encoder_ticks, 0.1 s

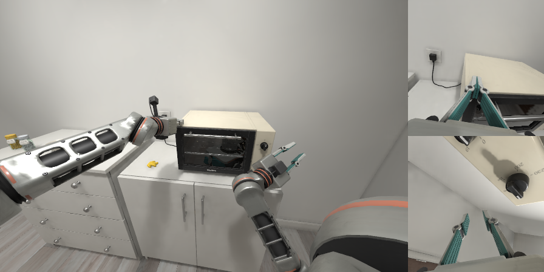R joints 19 14 7 138 58 108 45, 370 -609 1003, -9 -97 23, 78 8 62, 39. L joints 115 -13 -88 54 -128 24 -149, 764 -333 1075, 56 -80 -21, -82 -57 0, 0. Torso joints 154. Camera 218 -56 1267, 73 -55 -40, -60 -80 0
2262,2207,2130,3622,2705,3280,2561,39,3354,1899,1051,2664,594,2317,352,0,154

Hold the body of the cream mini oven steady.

2155,2279,2080,3613,2698,3247,2642,39,3333,1892,1070,2651,587,2321,327,0,154
